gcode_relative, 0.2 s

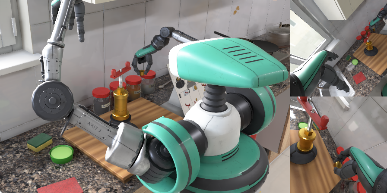R 615 -331 283, 0 0 -100, 82 57 0, 17, tips 15 33 124, 23 63 125, 6 65 125, -10 43 56, -22 42 51. L 402 182 633, 0 -1 -100, -96 29 0, 96, tips 15 12 123, 21 -106 124, 4 -106 125, -13 -107 122, -28 -104 102. Base. Camera -456 780 972, 61 -64 -47, -71 -70 4

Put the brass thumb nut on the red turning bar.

T1 G91 G1 X-22.7 Y13.4 Z44.4 A0.0 B0.0 C6.2 S1.9
